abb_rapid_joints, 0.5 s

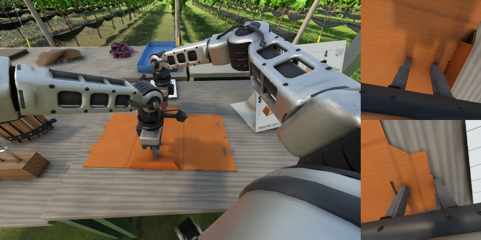R joints 99 32 -120 64 -70 72 -28, 556 -250 14, -2 2 -100, 82 -57 -3, 49. L joints 105 -14 -117 79 -67 64 -41, 373 -122 15, 0 0 -100, -82 57 0, 38. Torso joints 302. Base. Head -33 44. Camera 107 -44 400, 61 -39 -69, -54 -84 0
T_ROB_R: MoveAbsJ [99.1,31.9,-119.8,64.5,-69.6,72.1,-28.4], vmax, fine, tool0;
T_ROB_R: g_MoveTo 49.5;
T_ROB_L: MoveAbsJ [105.5,-13.6,-117.4,79.3,-67.3,64.0,-40.8], vmax, fine, tool0;
T_ROB_L: g_MoveTo 38.0;
Set_torso [302.0];
Set_base [0.0,0.0,0.0];
Set_head [-33.0,43.7];

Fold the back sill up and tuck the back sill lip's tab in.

T_ROB_R: MoveAbsJ [102.1,33.3,-121.5,71.5,-73.5,69.8,-22.5], vmax, fine, tool0;
T_ROB_R: g_MoveTo 47.7;
T_ROB_L: MoveAbsJ [103.8,-13.8,-118.7,78.7,-68.0,62.9,-41.1], vmax, fine, tool0;
T_ROB_L: g_MoveTo 41.0;
Set_torso [300.6];
Set_base [0.0,-0.1,0.0];
Set_head [-32.9,43.6];
